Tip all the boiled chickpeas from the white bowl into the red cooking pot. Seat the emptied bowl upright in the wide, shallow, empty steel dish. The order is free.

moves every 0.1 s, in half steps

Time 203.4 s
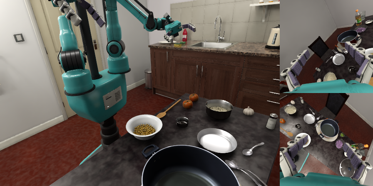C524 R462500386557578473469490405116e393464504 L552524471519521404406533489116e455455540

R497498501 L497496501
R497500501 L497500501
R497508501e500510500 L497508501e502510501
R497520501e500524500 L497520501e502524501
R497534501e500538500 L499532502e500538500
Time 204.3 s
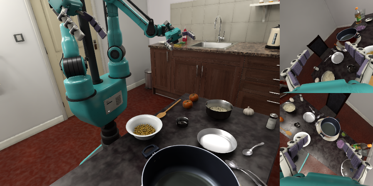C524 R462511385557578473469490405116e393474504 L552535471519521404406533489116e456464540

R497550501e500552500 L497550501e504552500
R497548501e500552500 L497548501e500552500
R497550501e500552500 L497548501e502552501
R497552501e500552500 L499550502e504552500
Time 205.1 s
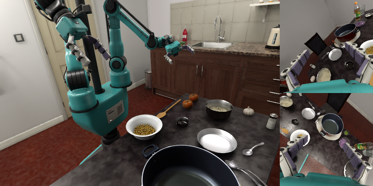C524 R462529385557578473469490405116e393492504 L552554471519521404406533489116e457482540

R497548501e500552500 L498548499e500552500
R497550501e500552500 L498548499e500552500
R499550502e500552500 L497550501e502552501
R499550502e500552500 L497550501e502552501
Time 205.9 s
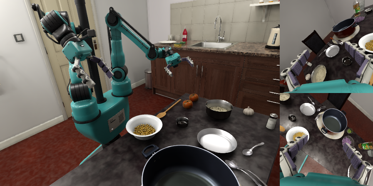C524 R462547386557578473469490405116e393510504 L552572471519521404406533489116e457501540

R497534501e501548498 L497534501e488550502
R497520501e501534498 L497520501e489534500
R497508501
hold
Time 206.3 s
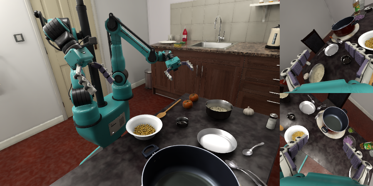C524 R462552386557578473469490405116e393517504 L552576471519521404406533489116e455507541

hold
R499506502497494501460
R501514503495488502460
R504528502491478505460
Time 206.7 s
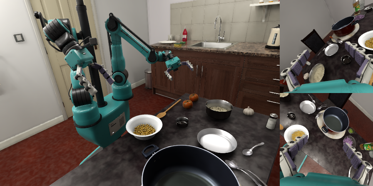C524 R462553386557578474472489405116e393517503 L552577471519521404406533489116e455507540

R504540502488470508500
R506550502485462511460
R505554504483458510463
R505556509483456510500
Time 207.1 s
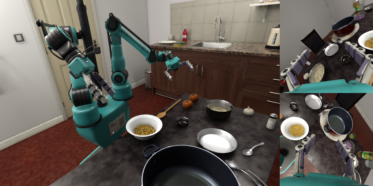C524 R463561386558579479493479402076e394515501 L552577471519521404406533489116e455507540

R504556510483456508500
R503554512482456507500
R503554514482456507500
R502554516482456507500
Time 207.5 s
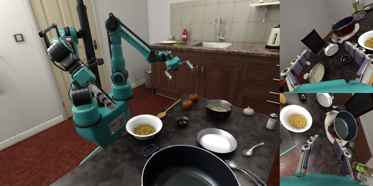C524 R464571388559579486519469407044e395514499 L552577471519521404406533489116e455507540

R501552518482456506500
R501552518482456506500
R500552520481456503500
R499550523481456503500
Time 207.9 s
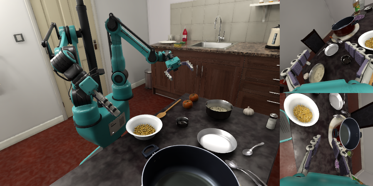C524 R465581391559580493544461419041e396513496 L552577471519521404406533489116e455507540

R498550525482456501500
R497548527482456501500
R497548527482454501500
R496546529480454500500
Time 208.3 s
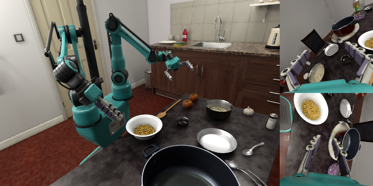C524 R465590395560580500563453439041e397512493 L552577471519521404406533489116e455507540

R496546531481456498500
R495546533482456497500
R494544534482456497500
R493542536482456497500
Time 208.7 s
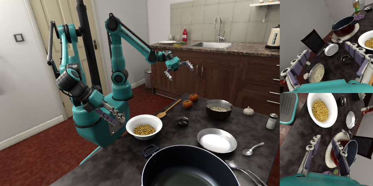C524 R465598400560580506575447460041e398511490 L552577471519521404406533489116e455507540

R493542536482456497500
R492540540483456495500
R492538540481456494500
R491536542482456492500
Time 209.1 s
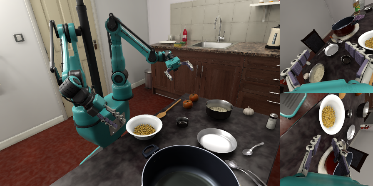C524 R464606407560579514580441491041e399510487 L552577471519521404406533489116e455507540

R491536542482456492500
R488534543482458492500
R489532541484460491500
R490524533486468492500
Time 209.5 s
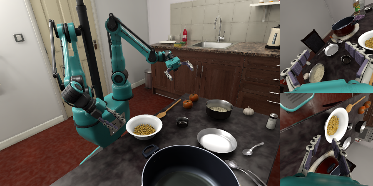C524 R462612413560578520577438515041e400509485 L552577471519521404406533489116e455507540

R494516524492476494500
R496506514
R497500507498494499500
hold
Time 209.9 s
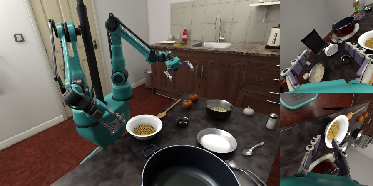C524 R462615417559577524572436528041e400509483 L552577471519521404406533489116e455507540

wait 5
R497496501
hold
hold
hold
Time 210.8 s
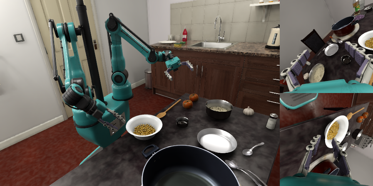C524 R461615417559577524572436528041e400509483 L552577471519521404406533489116e455507540

R507506505
R516516509
R531536515
R543552521
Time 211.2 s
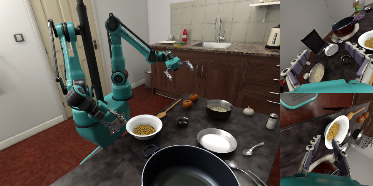C524 R464618418559577524572436528041e401508480 L552577471519521404406533489116e455507540

R549560523
R547558522
R536544517
R525530513
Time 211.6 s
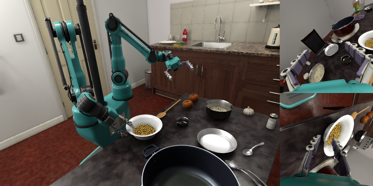C524 R472628422559577524572436528041e406507465 L552577471519521404406533489116e455507540

R512514507
R505506504
hold
hold
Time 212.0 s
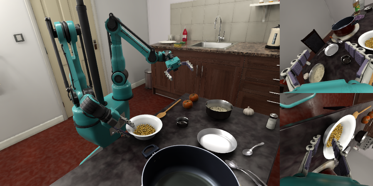C524 R474631423559577524572436528041e408507461 L552577471519521404406533489116e455507540

hold
R497496501500500500460
R497496501500500500460
R499496502500500500460
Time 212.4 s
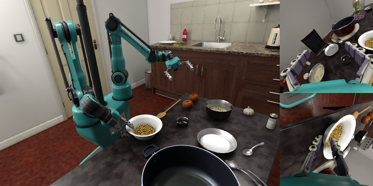C524 R474631423559577524572436528019e408507461 L552577471519521404406533489116e455507540

R499498502500500500470
hold
hold
R497496501
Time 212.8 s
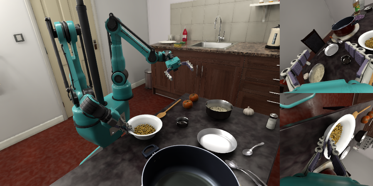C524 R474630423559577524572436528007e408507461 L552577471519521404406533489116e455507540

R497482501497500501500
R497464501
R499430502498502499500
R499408502499504497500
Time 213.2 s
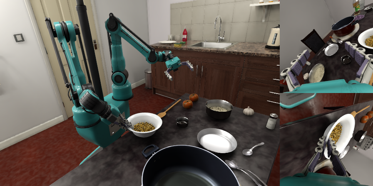C524 R474624423558578523573438528007e403507470 L552577471519521404406533489116e455507540

R501408498500506496500
R503428497500506496500
R503456497
hold
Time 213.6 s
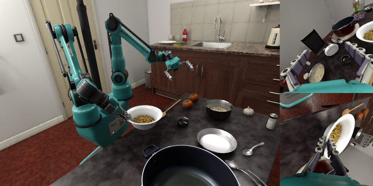C524 R475612422559578521573437527007e394510486 L552577471519521404406533489116e455507540

hold
R498496499
hold
R498494499
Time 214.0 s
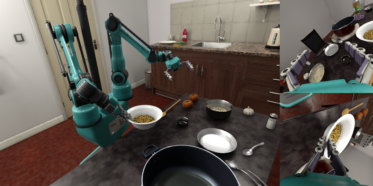C524 R475612422559578521573437527007e394510486 L552577471519521404406533489116e455507540

R502480496501504498500
R508462491503510497500
R522438474508520497500
R536420457514530497500
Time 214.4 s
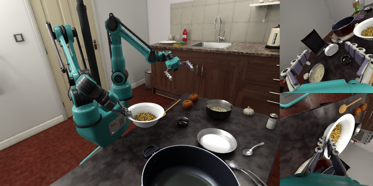C524 R477606419561577518575437519007e392511489 L552577471519521404406533489116e455507540

R552418439522536499500
R561424428527538498500
R567436418531538498500
R572448411532536496500
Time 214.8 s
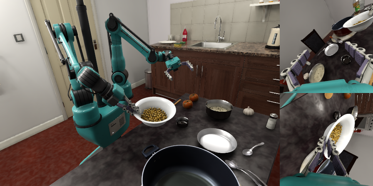C524 R488594406564575516577436492007e395509483 L552577471519521404406533489116e455507540

R575460406535536495500
R577468405535536495500
R575476406535534493500
R573484409534532491500
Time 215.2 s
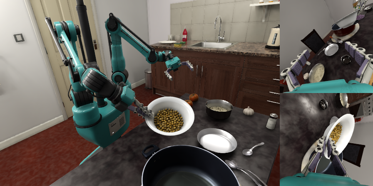C524 R501589390569570518571440463006e405507465 L552577471519521404406533489116e455507540

R569488410537530490500
R564488412540526489500
R550486417542518488500
R538486427544512484500
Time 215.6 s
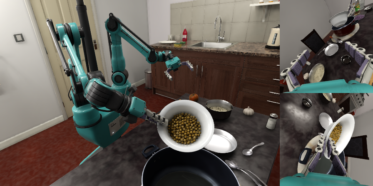C524 R511588376574563523562447442006e416510448 L552577471519521404406533489116e455507541

R521484440544508484500
R508484456546504485500
R497482466544502484500
R492484473544500484500
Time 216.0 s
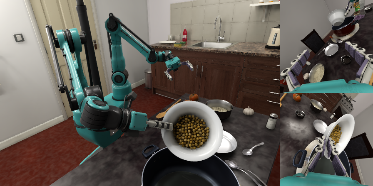C524 R514586366581546537556462426006e421515432 L552577471519521404406533489116e455507541

R489486474541500485500
R490486476539500486500
R491486475539500486500
R490486476539500486500
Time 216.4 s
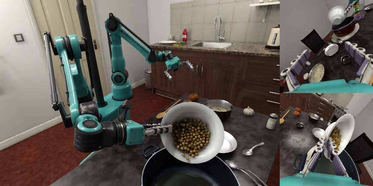C524 R512584362584530546553477419006e423521422 L552577471519521404406533489116e455507541

R489488474537500485500
R489488474536500487500
R490488472536500487500
R490490472536500487500
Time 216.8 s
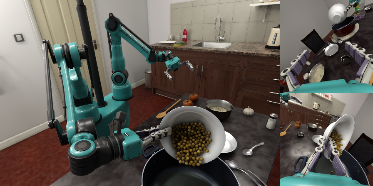C524 R511583357585513551552492415006e425527413 L552577471519521404406533489116e455507541

R490490472537500485500
R490492472539500486500
R490492472539500486500
R488492471538500488500
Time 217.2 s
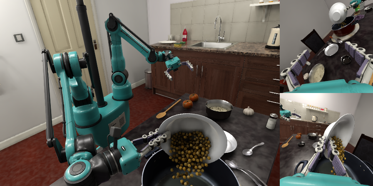C524 R509582351586495552552507415006e426534405 L552577471519521404406533489116e455507541

R488492471536500487500
R489494474533500488500
R492496479529500488500
R494496484523500492500
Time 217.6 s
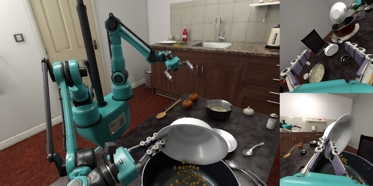C524 R507582346585479549553520418006e427541399 L552577471519521404406533489116e455507541

R497496492513500495500
hold
hold
hold
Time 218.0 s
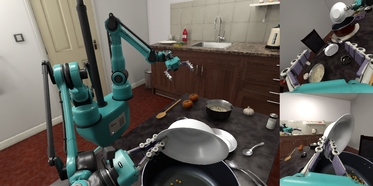C524 R507582345584476548553523418006e427543398 L552577471519521404406533489116e455507541

hold
hold
R500494504
hold
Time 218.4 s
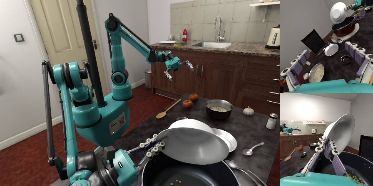C524 R507582346584476548553523418006e427543398 L552577471519521404406533489116e455507541

hold
hold
hold
R500496504496500500500
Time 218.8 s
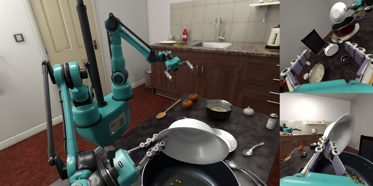C524 R507582346584476548553523418006e427542398 L552577471519521404406533489116e455507541

R500496504488498502500
R503498508476496505500
R506498511466496507500
R513500521459496511500
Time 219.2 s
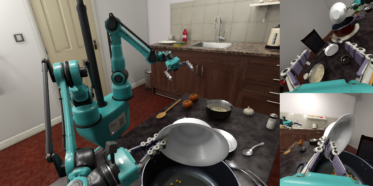C524 R508582347584486552554513417006e427541399 L552577471519521404406533489116e455507541

R520498530457496510500
R525498539454494511500
R531498544455494509500
R535500550455494509500
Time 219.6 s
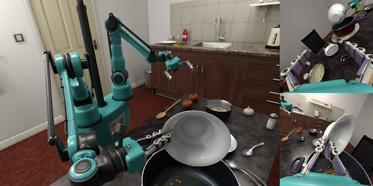C524 R513583353583507556556494418006e427535405 L552577471519521404406533489116e455507541

R541500557453496508500
R544500560453496508500
R548498566453496508500
R550498567454496506500
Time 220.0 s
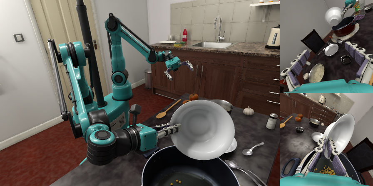C524 R520584361580525554559478422006e428527415 L552577471519521404406533489116e455507541

R553498570454496506500
R555500571454494506500
R556500574453494508500
R556504572453494508500
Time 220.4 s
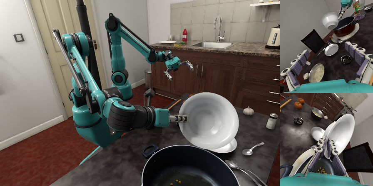C524 R531584375576545546564459435006e429519427 L552577471519521404406533489116e455507541

R555510571454496506500
R555520571454494506500
R553530570455494505500
R554542568455494505500
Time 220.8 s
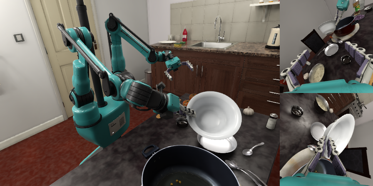C524 R541589387573560534568446451006e429515438 L552577471519521404406533489116e455507541

R551550565455494505500
R548558562455496505500
R546564556455494505500
R543570553453494504500
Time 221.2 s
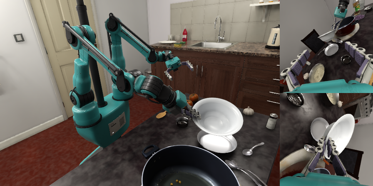C524 R550600397570570518571437469006e430513445 L552577471519521404406533489116e455507541

R542578550453494504500
R538592549455496503500
R533604545462496503500
R523604532471496503500
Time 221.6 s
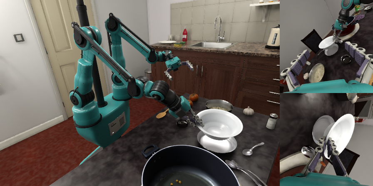C524 R557617405568574501573433488006e437515447 L552577471519521404406533489116e455507541

R512594518
R502570505493498501500
R497546501
hold
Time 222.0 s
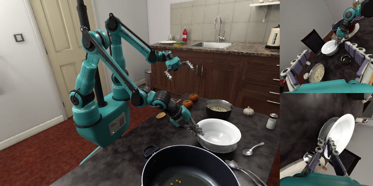C524 R558630406567574498574433492006e445519445 L552577471519521404406533489116e455507541

R497506501
hold
hold
hold
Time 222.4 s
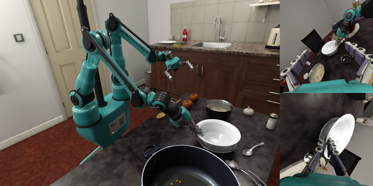C524 R558630406567574498574433492006e446520444 L552577471519521404406533489116e455507541

hold
R499498502500500500521
hold
hold
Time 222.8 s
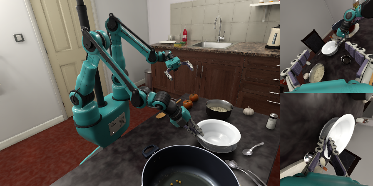C524 R558630406567574498574433492013e446520444 L552577471519521404406533489116e455507541

hold
R498496499
hold
R494492499
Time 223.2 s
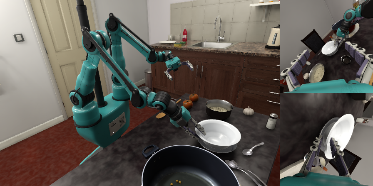C524 R558630406567574498574433492028e446520444 L552577471519521404406533489116e455507541

R485482500
R467462501
R445434503
R428412502
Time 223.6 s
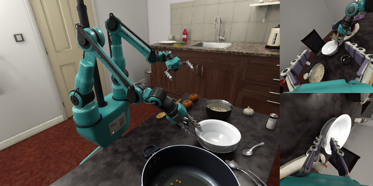C524 R552623407567574498574433492028e440516447 L552577471519521404406533489116e455507541

R420398503
R428402502
R447420501
R467444501
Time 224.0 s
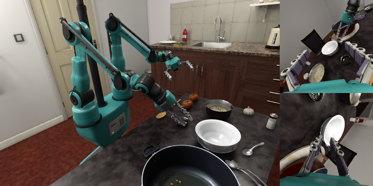C524 R541608407567574498574433492028e423509455 L552577471519521404406533489116e455507540

R485468500
hold
hold
hold
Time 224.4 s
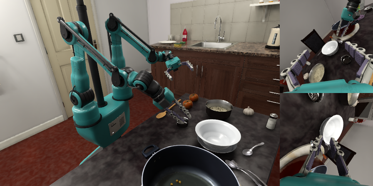C524 R540605407567574498574433492028e419509457 L552577471519521404406533489116e455507540

hold
hold
hold
R496498498
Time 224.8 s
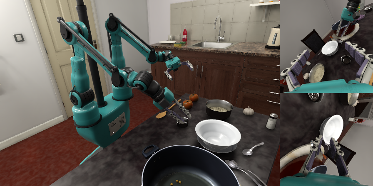C524 R540605407567574498574433492028e419509457 L552577471519521404406533489116e455507541

hold
hold
hold
hold
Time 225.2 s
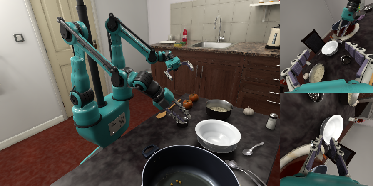C524 R539605407567574498574433492028e419509457 L552577471519521404406533489116e455507541

hold
hold
hold
hold
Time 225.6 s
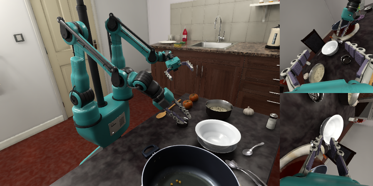C524 R539605407567574498574433492028e419509457 L552577471519521404406533489116e455507541

hold
hold
hold
hold
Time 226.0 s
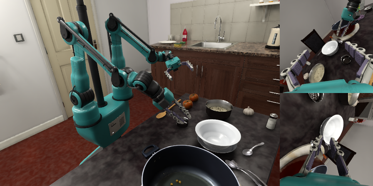C524 R539605407567574498574433492028e419509457 L552577471519521404406533489116e455507541

hold
hold
hold
hold
